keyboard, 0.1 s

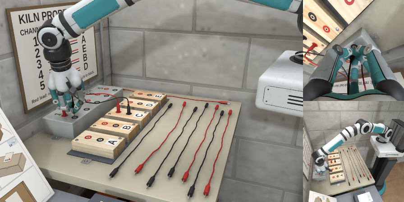R -255 373 860, 6 97 22, -89 -5 45, 5, tips 0 -10 144, 9 -4 141, 6 7 144, -4 12 145, -11 -7 146. Base. Camera 468, 0 38 93, 100 0 0

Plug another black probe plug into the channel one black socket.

> f2
